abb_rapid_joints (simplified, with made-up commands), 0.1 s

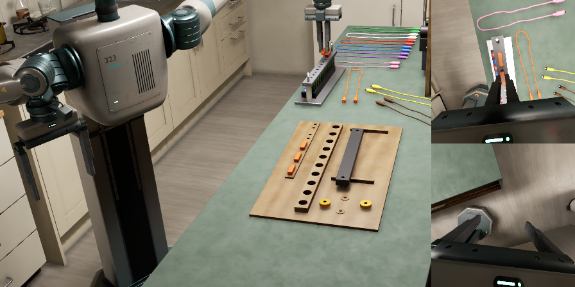R joints 125 70 -107 121 108 -97 51, 457 -392 268, 0 0 -100, 0 -100 0, 128. L joints 84 125 -87 87 -86 88 -100, 103 842 137, 0 0 -100, 89 45 0, 13. Torso joints 705. Base. Camera 1668 -799 960, -73 50 -47, 61 78 -11
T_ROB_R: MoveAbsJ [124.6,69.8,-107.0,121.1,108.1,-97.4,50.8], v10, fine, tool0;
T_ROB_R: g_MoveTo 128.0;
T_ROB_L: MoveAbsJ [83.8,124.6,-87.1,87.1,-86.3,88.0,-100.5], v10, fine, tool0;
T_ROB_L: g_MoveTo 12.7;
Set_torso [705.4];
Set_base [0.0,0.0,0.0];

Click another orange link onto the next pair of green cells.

T_ROB_L: MoveAbsJ [85.0,124.5,-90.1,87.3,-86.9,85.8,-100.4], v150, fine, tool0;
T_ROB_L: g_MoveTo 0.0;
